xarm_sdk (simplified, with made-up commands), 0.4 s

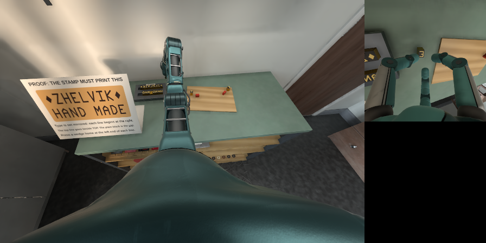R 683 -36 69, 0 -29 -96, -54 -81 25, 31, tips 0 -24 153, 21 12 152, -21 12 152. Base. Camera 97 -7 599, 50 -5 -86, -11 -99 0
arm.set_servo_cartesian([683.0, -35.6, 69.2, 165.6, -9.1, -31.4])
arm.set_gripper_position(181)
arm.move_thumb(0.0, -24.4, 152.5)
arm.move_index(20.6, 11.9, 152.2)
arm.move_middle(-20.7, 11.9, 152.4)
base.move(0.0, 0.0, 0.0)

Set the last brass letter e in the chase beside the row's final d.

arm.set_servo_cartesian([687.0, -29.8, 66.8, 177.0, -4.7, -13.3])
arm.set_gripper_position(179)
arm.move_thumb(0.0, -24.3, 152.5)
arm.move_middle(-20.5, 11.9, 152.4)
